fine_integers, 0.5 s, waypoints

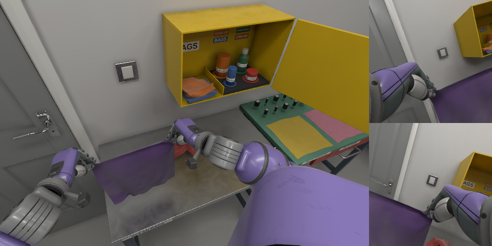R 577 -120 330, 44 34 -83, 88 0 47, 0, tips 13 47 123, 22 50 126, 4 54 128, -13 47 121. L 578 132 331, 44 -34 -83, -88 0 -47, 0, tips 15 -41 125, 22 -51 126, 8 -49 124, -13 -47 122. Base. Camera 175 11 824, 65 -29 -70, -38 -92 2
57715,-11983,32973,19663,21484,8777,0,1273,4739,12285,2243,4981,12555,383,5357,12817,-1282,4678,12114,57781,13168,33053,-19693,21454,-8745,0,1454,-4080,12494,2187,-5127,12598,751,-4856,12446,-1290,-4737,12189,0,0,0

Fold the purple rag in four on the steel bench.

65196,-12030,30104,19697,21470,8743,0,2065,8139,10145,1817,2548,11301,522,3621,11807,-1280,4767,12110,65302,13142,30500,-19683,21480,-8737,23,2071,-8225,10106,1792,-2447,11190,473,-3776,11822,-1290,-4734,12191,-13,0,0
